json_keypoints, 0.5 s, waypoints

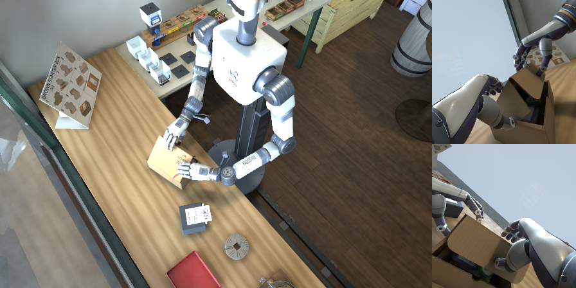R 429 -31 963, 45 13 -88, 85 24 47, 51, tips 15 15 124, 21 80 125, 4 81 125, -13 80 122, -27 83 111. L 442 85 918, 25 -66 -71, -65 43 -63, 68, tips 16 -6 125, 21 -87 126, 4 -91 125, -13 -91 122, -27 -93 108. Base. Camera 759 661 2244, -33 -39 -86, -77 63 2
{"right": {"points": [374.4, -47.2, 1069.1, 398.6, -40.0, 946.5, 458.9, -22.8, 980.0], "thumb": [15.4, 14.5, 124.3], "index": [21.0, 80.0, 125.5], "middle": [3.9, 81.2, 125.4], "ring": [-12.6, 79.7, 121.7], "little": [-26.8, 82.6, 110.7]}, "left": {"points": [412.0, 165.0, 1002.2, 413.6, 104.3, 889.7, 470.7, 66.7, 945.3], "thumb": [16.0, -5.6, 124.7], "index": [21.2, -86.6, 125.6], "middle": [4.3, -90.9, 125.5], "ring": [-12.6, -91.4, 121.5], "little": [-27.3, -92.8, 107.9]}, "base": [0.0, 0.0, 0.000]}

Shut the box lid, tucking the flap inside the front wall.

{"right": {"points": [381.3, -46.0, 1053.8, 411.9, -36.8, 933.9, 464.5, -21.9, 965.0], "thumb": [14.9, 15.5, 124.8], "index": [21.1, 76.8, 125.8], "middle": [3.9, 76.0, 124.9], "ring": [-12.5, 76.7, 121.2], "little": [-27.5, 79.0, 109.1]}, "left": {"points": [412.0, 163.8, 993.3, 409.2, 106.2, 875.7, 476.5, 61.8, 942.4], "thumb": [10.2, 5.3, 123.0], "index": [21.1, -89.8, 125.8], "middle": [4.3, -90.3, 125.5], "ring": [-12.6, -87.9, 121.5], "little": [-27.3, -89.8, 108.4]}}
